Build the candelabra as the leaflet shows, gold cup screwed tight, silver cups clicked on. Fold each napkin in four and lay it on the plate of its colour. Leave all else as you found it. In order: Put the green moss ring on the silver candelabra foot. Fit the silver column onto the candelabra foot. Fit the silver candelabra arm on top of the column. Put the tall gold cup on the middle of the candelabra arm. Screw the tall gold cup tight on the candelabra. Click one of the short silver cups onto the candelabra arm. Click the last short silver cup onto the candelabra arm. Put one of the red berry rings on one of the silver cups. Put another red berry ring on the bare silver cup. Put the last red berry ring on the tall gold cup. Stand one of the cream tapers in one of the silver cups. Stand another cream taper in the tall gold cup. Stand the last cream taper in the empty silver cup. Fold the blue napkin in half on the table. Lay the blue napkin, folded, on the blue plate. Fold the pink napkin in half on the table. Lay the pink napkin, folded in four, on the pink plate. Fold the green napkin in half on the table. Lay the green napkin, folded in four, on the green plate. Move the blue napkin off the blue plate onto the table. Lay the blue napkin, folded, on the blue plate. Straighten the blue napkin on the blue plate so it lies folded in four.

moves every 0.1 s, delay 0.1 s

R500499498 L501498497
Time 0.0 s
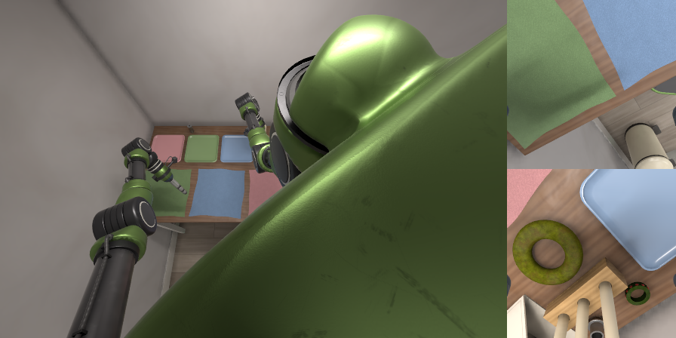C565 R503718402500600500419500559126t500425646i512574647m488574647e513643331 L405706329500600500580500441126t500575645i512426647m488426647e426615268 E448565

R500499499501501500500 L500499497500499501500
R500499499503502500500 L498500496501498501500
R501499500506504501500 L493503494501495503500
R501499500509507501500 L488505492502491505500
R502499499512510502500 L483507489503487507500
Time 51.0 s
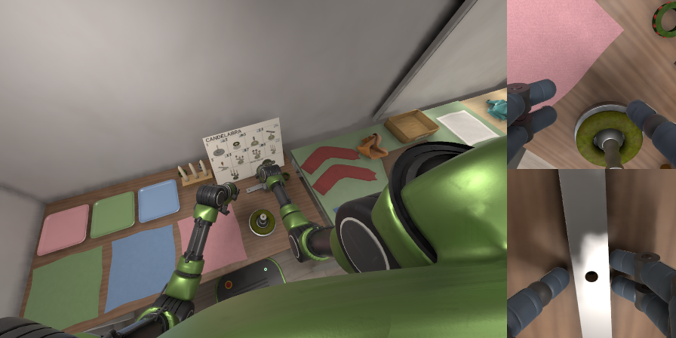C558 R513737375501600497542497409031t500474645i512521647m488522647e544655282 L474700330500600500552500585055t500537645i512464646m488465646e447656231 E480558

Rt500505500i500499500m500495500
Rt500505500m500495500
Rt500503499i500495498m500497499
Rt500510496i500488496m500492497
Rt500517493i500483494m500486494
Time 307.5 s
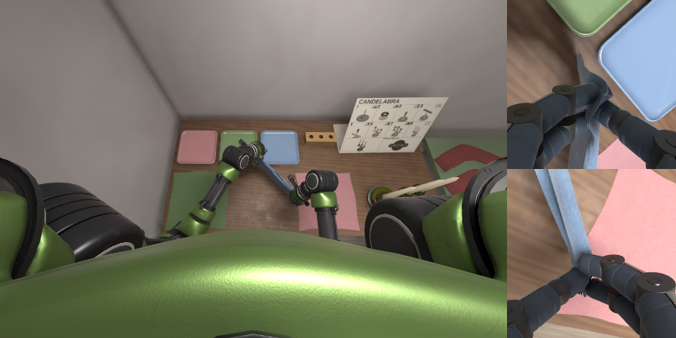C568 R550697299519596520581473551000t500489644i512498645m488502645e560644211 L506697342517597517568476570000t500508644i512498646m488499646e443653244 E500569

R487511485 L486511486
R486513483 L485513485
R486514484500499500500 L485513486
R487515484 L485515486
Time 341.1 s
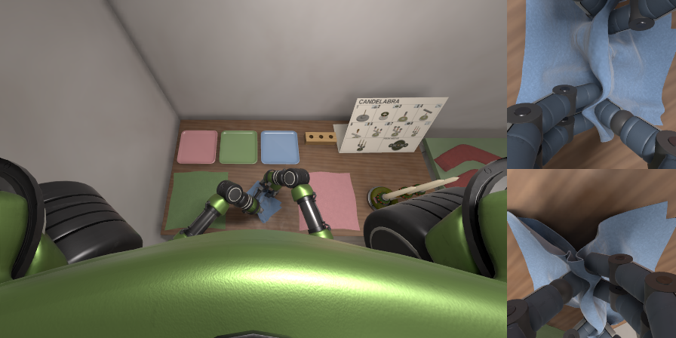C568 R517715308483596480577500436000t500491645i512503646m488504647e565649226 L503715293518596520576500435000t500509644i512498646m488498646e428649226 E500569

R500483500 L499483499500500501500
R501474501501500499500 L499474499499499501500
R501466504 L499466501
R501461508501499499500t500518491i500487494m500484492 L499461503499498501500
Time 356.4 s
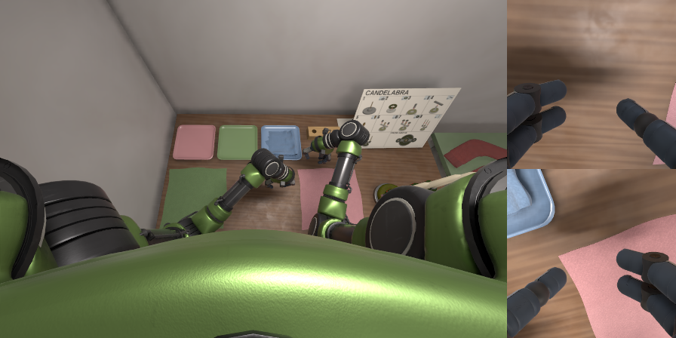C568 R569693341501600498598498479040t500471646i512528647m488528647e559653260 L527692309499600500600501493039t500529645i512472647m488472646e449654253 E500569

R503498485502503500500 L499505461500506500500
R502498491 L499505463500505500500
L499504467500504500500
L499503474499503500500
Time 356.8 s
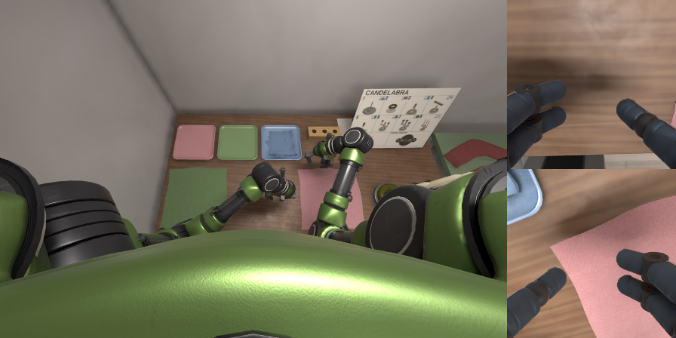C568 R571692337501600500597499475040t500471646i512528647m488528647e557654254 L527694297498600501599502487039t500529645i512472647m488472646e443654248 E500569

L499502482499502500500
hold
hold
hold
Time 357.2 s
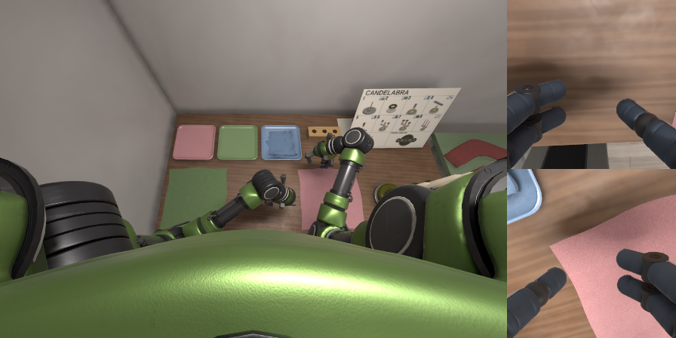C568 R571692337501600500597499475040t500471646i512528647m488528647e557654253 L527695291498600500599502484039t500529645i512472647m488472646e440653246 E500569

hold
hold
hold
R499500500
R500500500
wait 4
R499496499e500496500 L499496498e499496499
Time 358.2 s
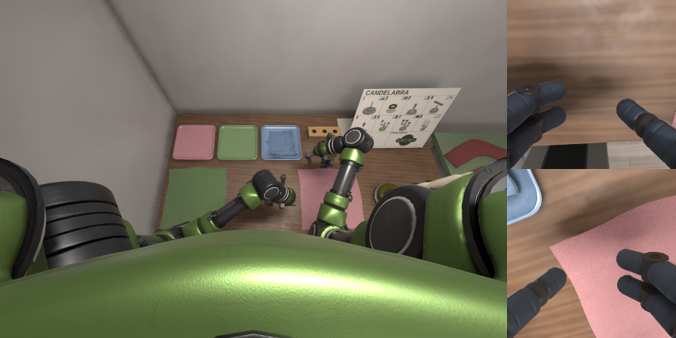C568 R571692337501600500597499475040t500471646i512528647m488528647e557654254 L527695291498600500599502484039t500529645i512472647m488472646e440653246 E500569

R499489499e500489500 L499489498e499489499
R499480499e500481500 L500480499e499481500
R499471499e500475501 L500472499e500476500
R500466499e501473502 L500467499e501473500
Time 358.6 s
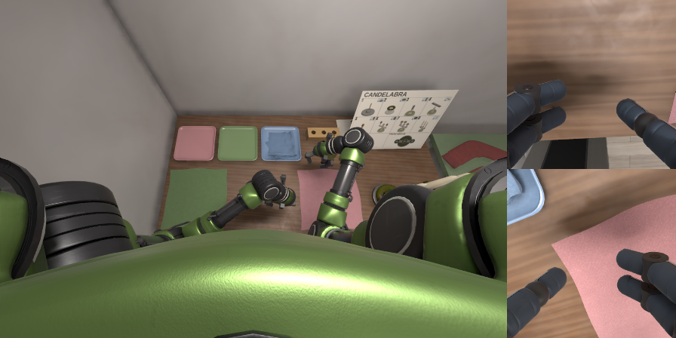C568 R571692337501600500597499475040t500471646i512528647m488528647e557655254 L527695291498600500599502484039t500529645i512472647m488472646e440654246 E500569

R500466499e501472502 L499467499e500472500
R500469499e500472501 L499469499e500472500
R499471499e500472501 L499470499e500472500
R499472499e500472500 L500472499e500472500
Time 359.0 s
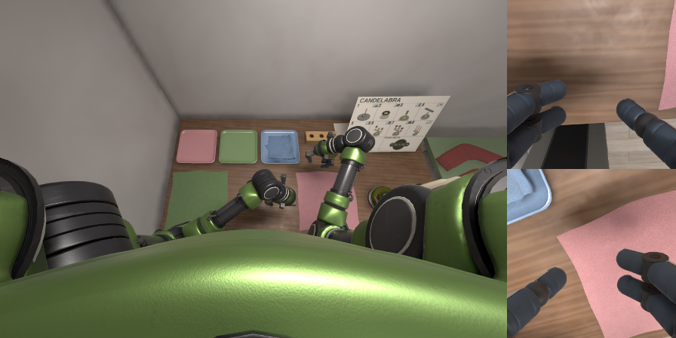C568 R571691337501600500597499475040t500471646i512528647m488528647e557655254 L527693291498600500599502484039t500529645i512472647m488472646e440654246 E500569

R499471499e500472500 L500472499e500472500
R500472499e500472500 L500473499e500472500
R500473499e500472500 L500473499e499472500
R500477499e500472499 L499477499e499472499
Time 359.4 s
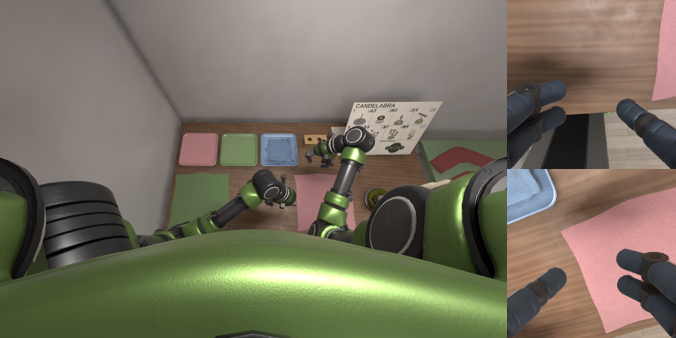C568 R571691337501600500597499475040t500471646i512528647m488528647e557655254 L527693291498600500599502484039t500529645i512472647m488472646e440655246 E500569

R499484499e500478499 L499484499e498478499
hold
hold
hold
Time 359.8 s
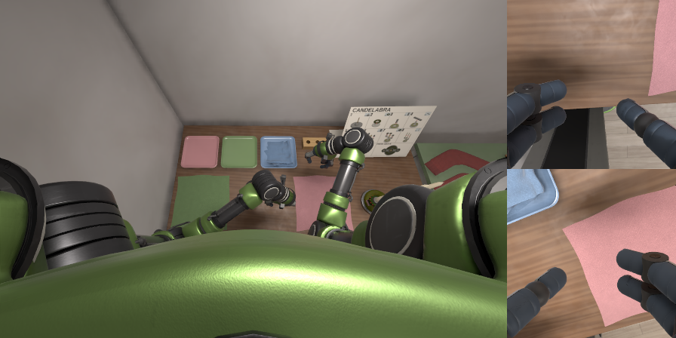C568 R571693337501600500597499475040t500471646i512528647m488528647e557654254 L527695291498600500599502484039t500529645i512472647m488472646e440653246 E500569

hold
B500499500
B499491499
B498477499
R503499498500500500500 B496464498
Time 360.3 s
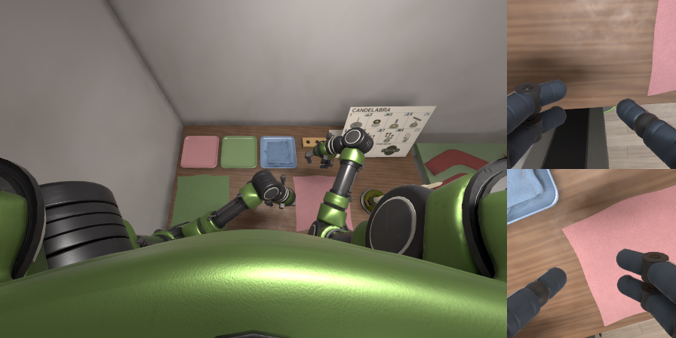C568 R571692337501600500597499475040t500471646i512528647m488528647e558654253 L527695291499600500599501484039t500529645i512472647m488472646e441653245 E500569

B495456497
B495455497
B496461498
B497474499
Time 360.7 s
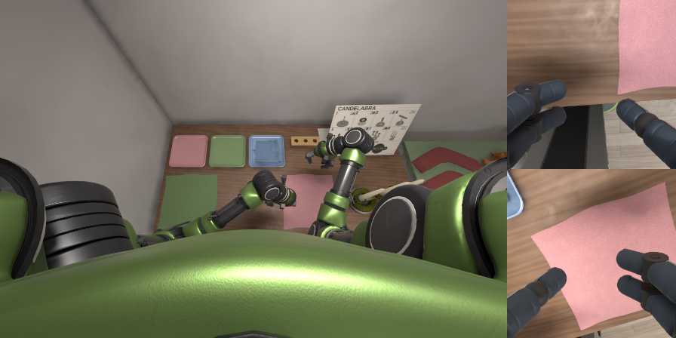C568 R571693337501600500597499475040t500471646i512528647m488528647e556654254 L527695291498600500599502484040t500529645i512472647m488472646e440653246 E500569

B499489499
hold
hold
hold
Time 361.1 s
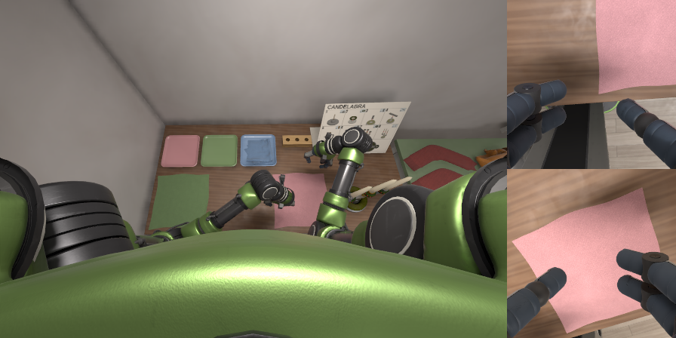C568 R569692337501600500597499475040t500471646i512528647m488528647e555654253 L525695291498600500599502484040t500529645i512472647m488472646e437653245 E500569

hold
hold
hold
L500499499
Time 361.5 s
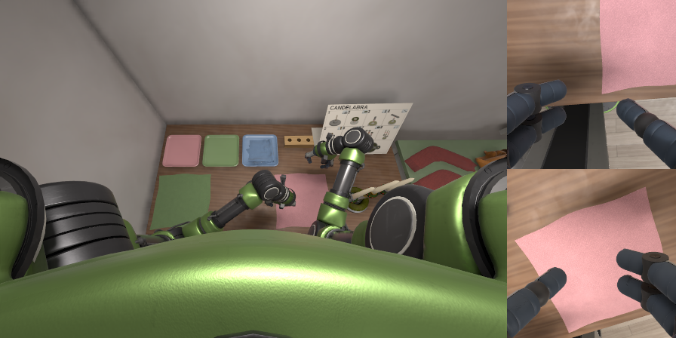C568 R571692337501600500597499475040t500471646i512528647m488528647e557654253 L527695291498600500599502484040t500529645i512472647m488472646e440653246 E500569

hold
hold
R498499499 B500500500
R498499499 B500498500
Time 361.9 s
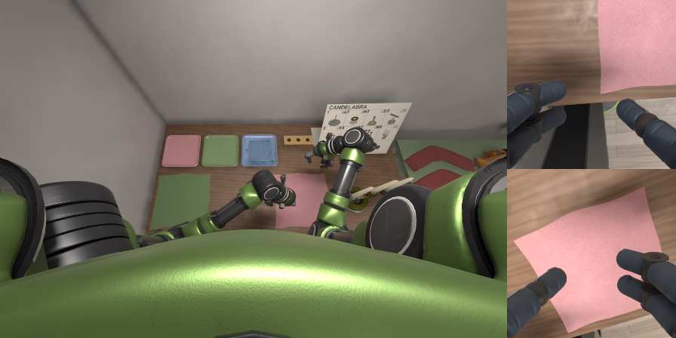C568 R571692337501600500597499475040t500471646i512528647m488528647e557654254 L527695291498600500599502484040t500529645i512472647m488472646e440653246 E500569

R496500498 B500495500
R494500498 B500493500
R491500498 B500492500
R488499499 B500490501
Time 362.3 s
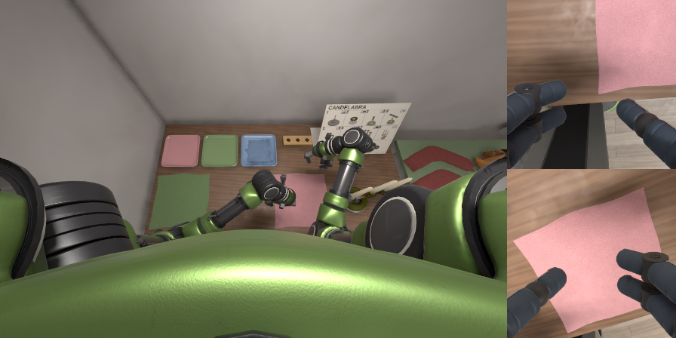C568 R570692337502600500597498475040t500471646i512528647m488528647e557654253 L527695291498600500599502484040t500529645i512472647m488472646e440653246 E500569

R485499499 B500488501
R483499499 B500487501
R482499498 B500486500
R481499498 B500485500
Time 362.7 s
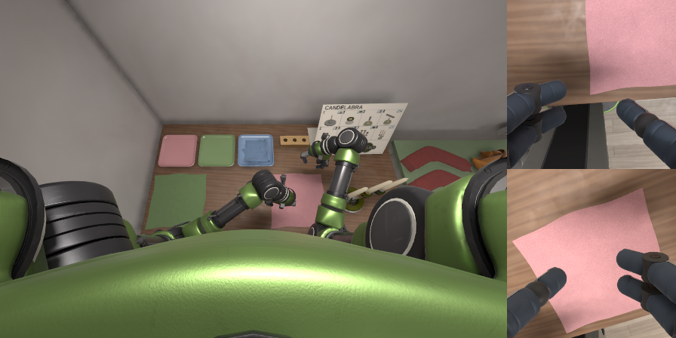C568 R565692337502600500597498475040t500471646i512528647m488528647e557654252 L527695291498600500599502484040t500529645i512472647m488472646e440653246 E500569

R480499498 B500485501
R480500499 B500485501
R479500498 B500485501
R480499498 B500485501
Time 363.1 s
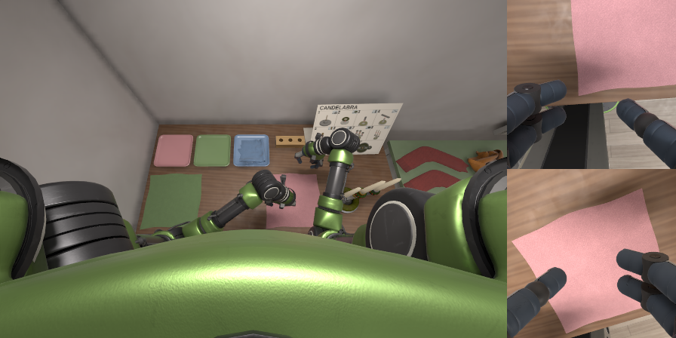C568 R559692336502600500597498475040t500471646i512528647m488528647e556654250 L527695291498600500599502484040t500529645i512472647m488472646e440653246 E500569

R481499498 B500486500
R482499499 B500487500
R483499499 B500488501
R485499499 B500490501
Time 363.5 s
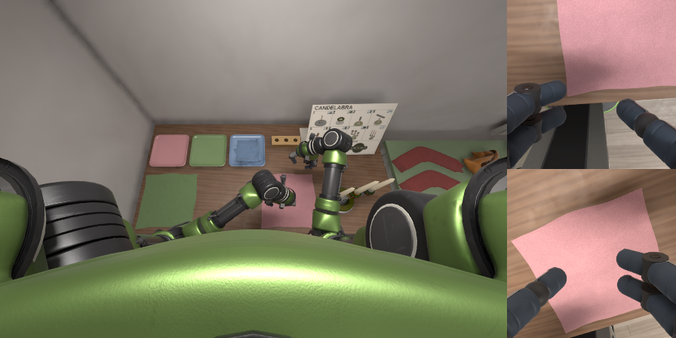C568 R553692336502600500597498475040t500471646i512528647m488528647e556654248 L527695291498600500599502484040t500529645i512472647m488472646e440653246 E500569

R487499499 B500492500
R490499499 B500494500
R493499499 B500496500
R495500498
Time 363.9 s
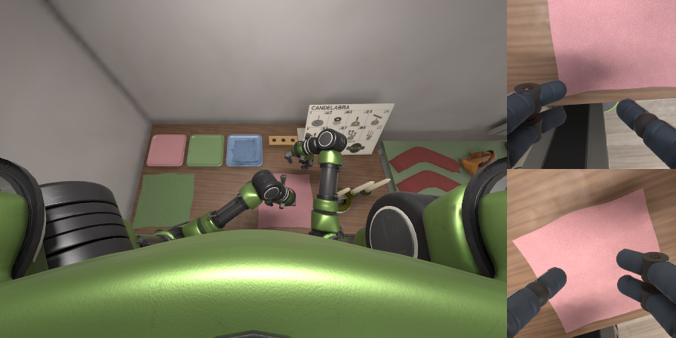C568 R548692336502600500597498475040t500471646i512528647m488528647e556653248 L527695291498600500599502484040t500529645i512472647m488472646e440653246 E500569

hold
hold
R499499499
hold
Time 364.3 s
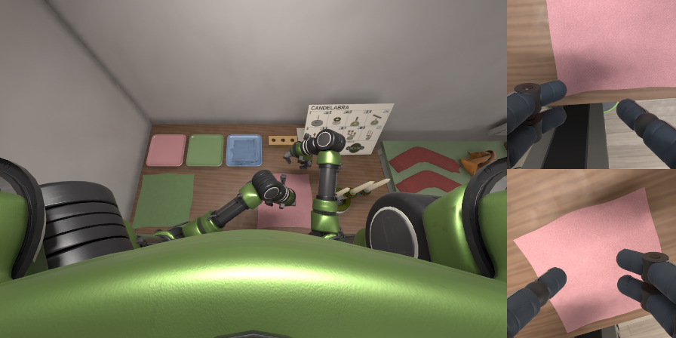C568 R548692336502600500597498475040t500471646i512528647m488528647e556653247 L527695291498600500599502484040t500529645i512472647m488472646e440653246 E500569

hold
R499503499 L501503498
R498508499500499500500 L502506496500499500500
R497517499500497500500 L505513494500498500500
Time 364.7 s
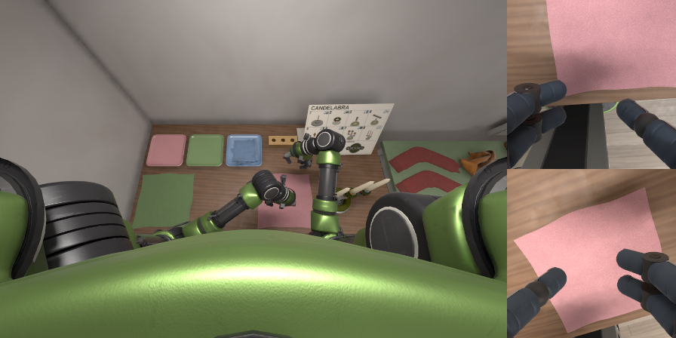C568 R548693336501600500597499475040t500471646i512528647m488528647e556653247 L527696291498600500599502484040t500529645i512472647m488472646e440653246 E500569

R496525500500495500500 L507520491500497500500
R495533500500494500500 L510527489500497500500
R495539501500493500500 L512532487500496500500
R494542501501492500500 L513534486500496500500
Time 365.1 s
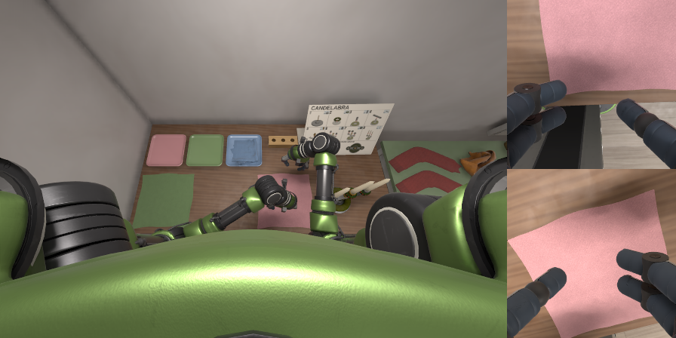C568 R546702336501600499598498481040t500471646i512528647m488528647e556653247 L530702288498600500599502487040t500529645i512472647m488472646e440653246 E500569

R494543501501492500500 L514535485500496499500
R494543501501492500500 L514535485501496499500
R494543501500492500500 L513535485501495499500
R494544501500492500500 L513535485500495499500
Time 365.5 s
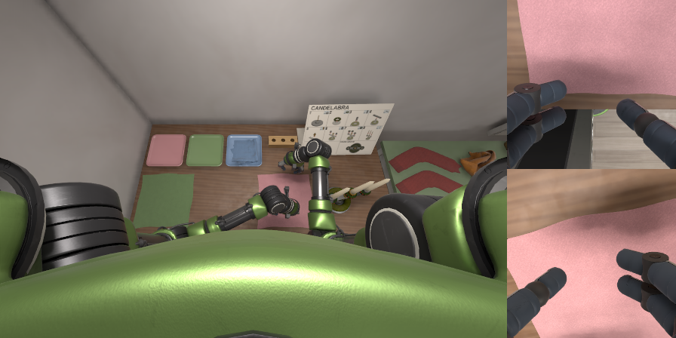C568 R545716337502600500599498490040t500471646i512528647m488528647e556654249 L534714284498600500600502492040t500529645i512472647m488472646e441653247 E500569

R494544500500491500500 L513536486500495499500
R494544500501492500500 L513536486500495500500
R495543500501494500500 L513536486500495500500
R497540500 L512536487
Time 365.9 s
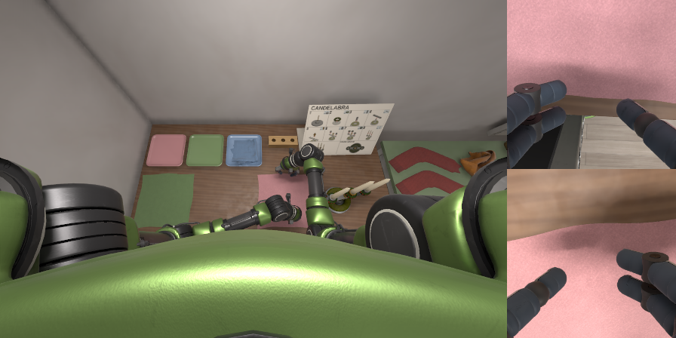C568 R543731337502600500600498499040t500471646i512528647m488528647e557654253 L539726280498600500600502498040t500529645i512472647m488472646e443654249 E500569

R498535500 L509537489500497499500
R499527499 L506535493
R499518499 L503532495
R499510499 L501525497
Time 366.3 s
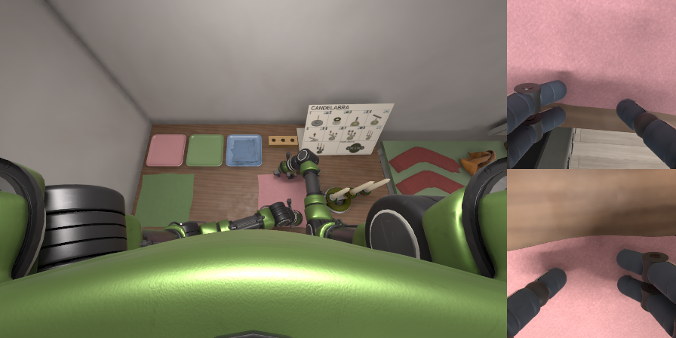C568 R542742337502600500600498501040t500471646i512528647m488528647e557653257 L542738277498600500600502501040t500529645i512472647m488472646e448654250 E500569

L500517498
L499509499
hold
R500499499
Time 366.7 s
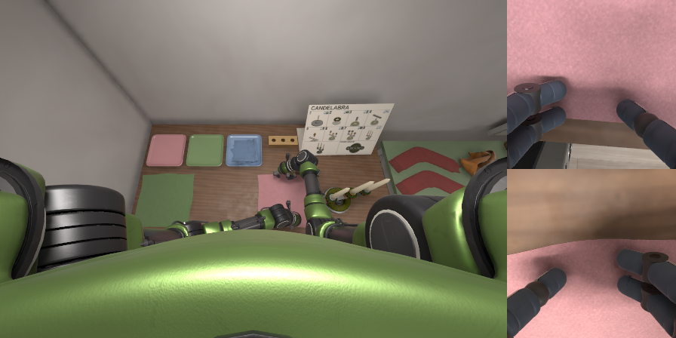C568 R542744337502600500600498501040t500471646i512528647m488528647e557653258 L542744276498600500600502501040t500529645i512472647m488472646e450654251 E500569

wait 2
R500501499 L500502499
R500503499 L500503499
R500504499 L500504499
R499504499 L499504499
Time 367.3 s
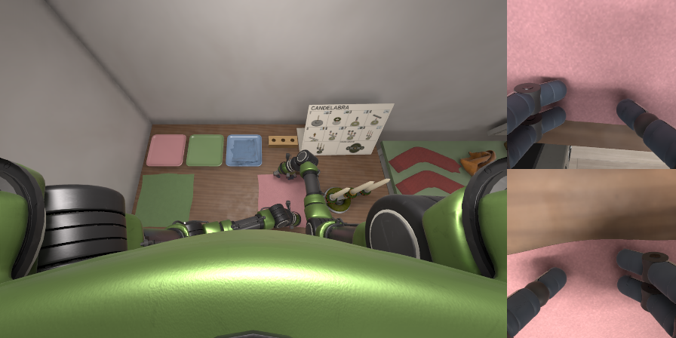C568 R542744337502600500600498501040t500471646i512528647m488528647e557653258 L542744276498600500600502501040t500529645i512472647m488472646e451653251 E500569

L499503499
hold
R500501499
Rt500499500
hold
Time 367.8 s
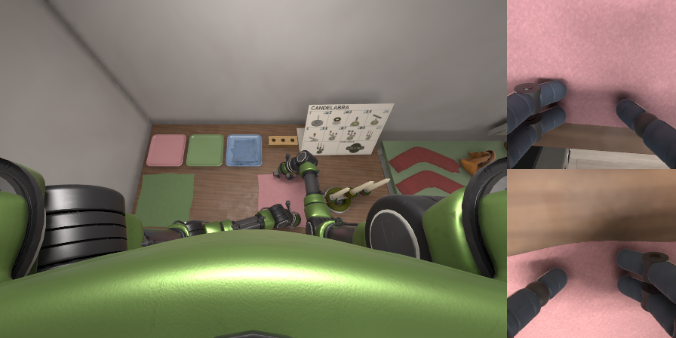C568 R542745338501600501600499501039t500472645i512528647m488528647e557653259 L543745277499600500600501501039t500528645i512472647m488472646e451653252 E500569

hold
Rt500504500i500495500m500495500 Lt500496500i500505500m500505500
hold
Ri500495500m500495500 Lt500496500i500505500
Rt500504500i500495500m500495500 Lt500496500i500505500m500505500
Rt500504500i500495500m500495500 Lt500496500i500505500m500505500
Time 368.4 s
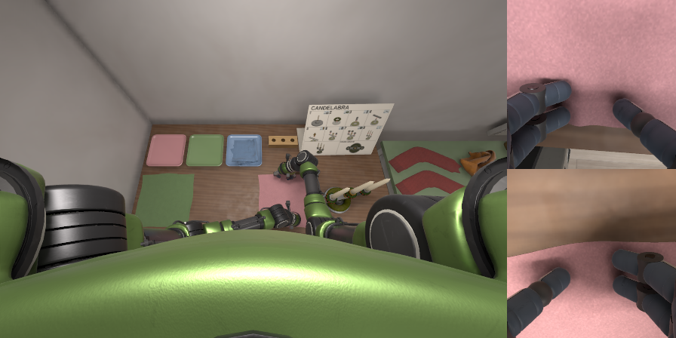C568 R542745338501600501600499501032t500475645i512524647m488524647e557653259 L543745276499600500600501501032t500525645i512476647m488477646e451653252 E500569

Rt500504500i500495500m500495500 L499501499t500496500i500505500
Rt500504500i500495500m500495500 Lt500496500i500505500m500505500
Rt500504500i500495500m500495500 Lt500496500i500505500m500505500
Rt500504500i500495500m500495500 Li500505500
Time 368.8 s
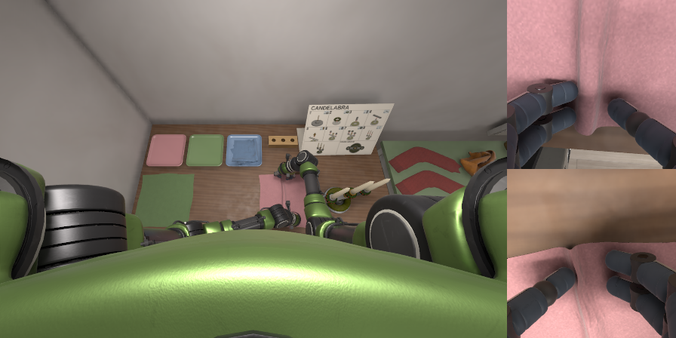C568 R542745338501600501600499501024t500478645i512519647m488519647e557653259 L543745276499600500600501501024t500522645i512481647m488481646e451653251 E500569

Rt500504501i500495500m500495500 Lt500496500i500505500m500505500
Rt500504501i500495500m500495500 Li500505500m500505500
Rt500504500i500495500m500495500 Lt500496501i500505500
Rt500505500i500495500m500495500 Lt500497501i500505500m500505500
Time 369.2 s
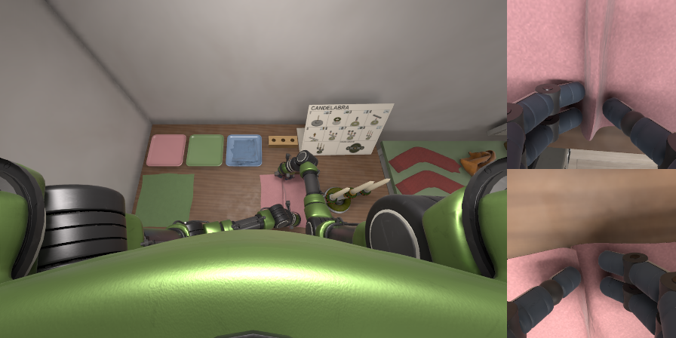C568 R542745338501600501600499501013t500483645i512513647m488513647e557653259 L543745277499600500600501501013t500517645i512487647m488487646e451653252 E500569

Rt500505500i500495500m500495500 Lt500496500i500505500m500505500
Rt500505500i500495500m500495500 Lt500495500i500505500
Rt500505500i500495500m500495500 Lt500495500i500505500m500505500
Rt500505500i500495500m500494500 Lt500496500i500505500m500505500
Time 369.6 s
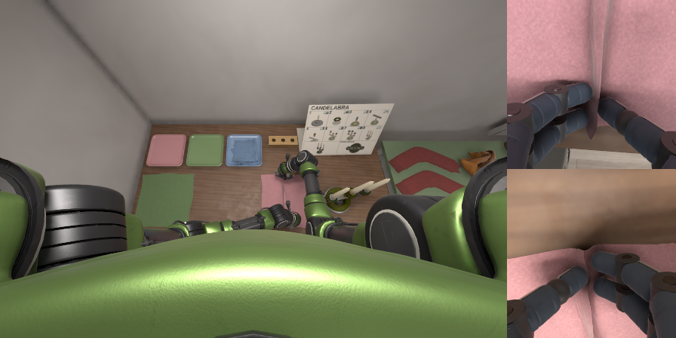C568 R542745338501600501600499501002t500489645i512508647m488508647e557653259 L543745277499600500600501501004t500513645i512492647m488492646e451653252 E500569

Rt500505500i500494500m500494500 Lt500496500i500505500m500505500
Rt500503500i500494500 Lt500495500i500505500m500506500
Rt500513494i500489495m500489495 Lt500499500i500502500m500503500
Rt500526485i500479488m500479488 Lt500487494i500511495m500511495
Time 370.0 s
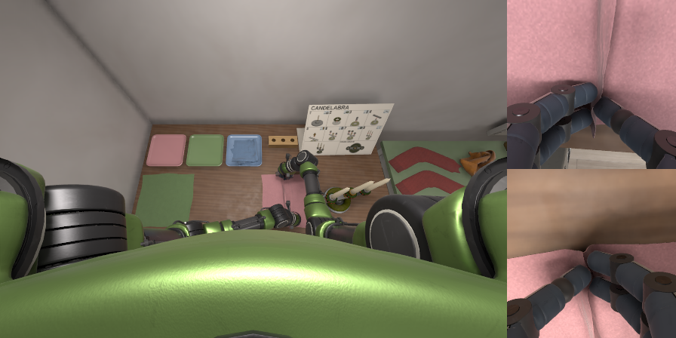C568 R542745338501600501600499501000t500491646i512506648m488505648e557653259 L543745277499600500600501501000t500510646i512496647m488494647e451653252 E500569

Rt500534477i500472483m500472483 Lt500474485i500521488m500521488
Ri500473484 Lt500467478i500527483m500528483
Rm500474484
hold
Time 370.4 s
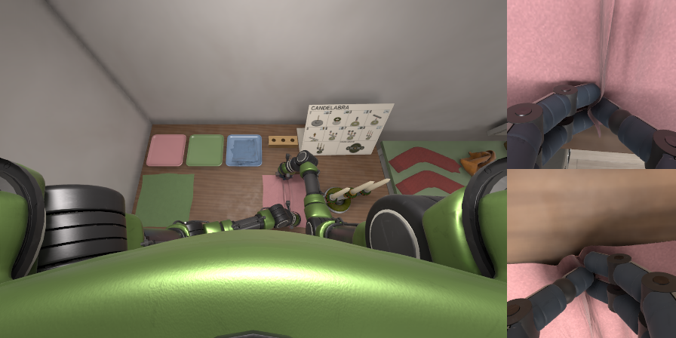C568 R542745337501600500600499501000t500493645i512503647m488502647e557653259 L543745277499600500600501501000t500508645i512498646m488497646e451654252 E500569

Lm500526485
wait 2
R500500500
R499499500 L499499498
R499497500 L499497498
R499494500 L498494498
R498491500 L498491498
R498489500 L498489498
R498488500 L498488498
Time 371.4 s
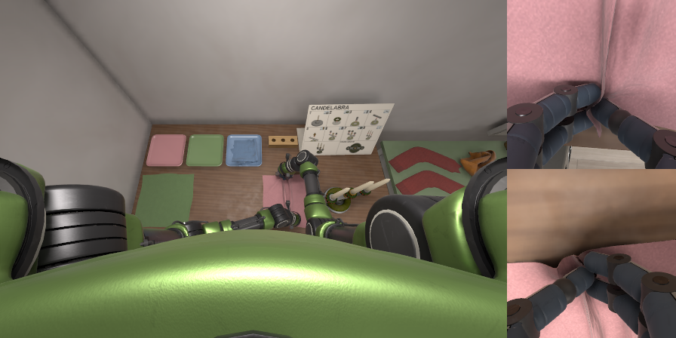C568 R542744337501600500600499501000t500493645i512503647m488502647e557653258 L542744276499600500600501501000t500508645i512498646m488497646e450654251 E500569

R498487500t500531479 L497489498
R498487500 L498489499
R498487501 L498489499
R498488501 L498488499
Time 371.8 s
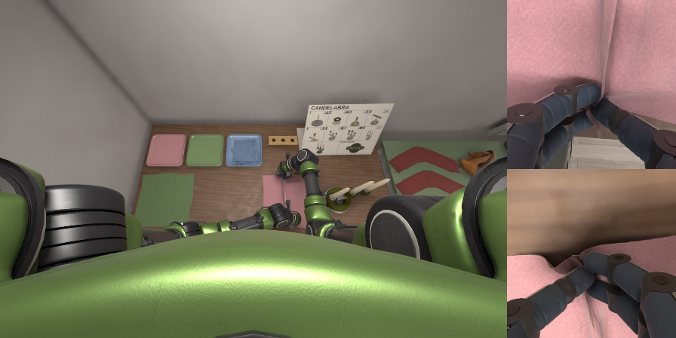C568 R541740337502600500600498501000t500493645i512503647m488502647e557654256 L542740277499600500600501501000t500508645i512498646m488497646e448654251 E500569

R498488500 L498488498
R498489500 L498489498
R498489500 L498490498
R498491500 L498492498
